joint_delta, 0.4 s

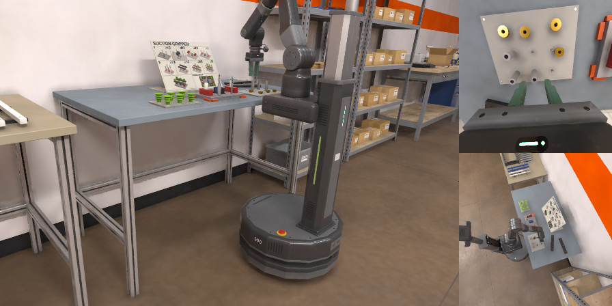R joints 6 29 106 0 45 -6, 436 -108 954, 0 0 -100, 2 100 0, 38. Torso joints 490. Base. Camera -880 1415 1153, 66 -68 -33, -70 -71 5

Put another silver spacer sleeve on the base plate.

R505511501497487497500 B500500500
